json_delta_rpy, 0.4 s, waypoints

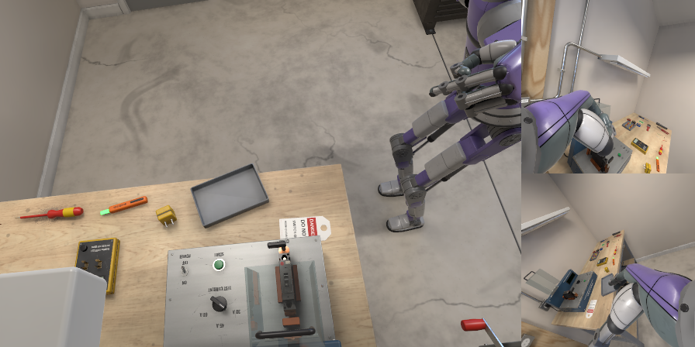R 368 -83 408, -11 88 -46, 98 2 -19, 96, tips 15 -12 123, 21 106 124, 4 106 125, -13 107 122. L 340 369 536, 78 -22 -58, -46 -84 -30, 0, tips 29 -51 85, 16 -54 126, 6 -44 78, -10 -41 74. Camera 577 710 978, 7 -47 -88, -99 7 -11

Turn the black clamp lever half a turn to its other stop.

{"right": {"position": {"x": 0.1, "y": 0.0, "z": 0.0}}, "left": {"position": {"x": 6.6, "y": 4.5, "z": -9.9}, "rotation": {"roll": 1.7, "pitch": 1.2, "yaw": -1.5}, "thumb": {"thumb_x": -7.1, "thumb_y": 6.6, "thumb_z": -4.2}, "index": {"index_x": 1.4, "index_y": 6.5, "index_z": -1.7}, "middle": {"middle_x": -0.1, "middle_y": 0.6, "middle_z": -3.0}, "ring": {"ring_x": 0.2, "ring_y": 0.4, "ring_z": -7.4}}}
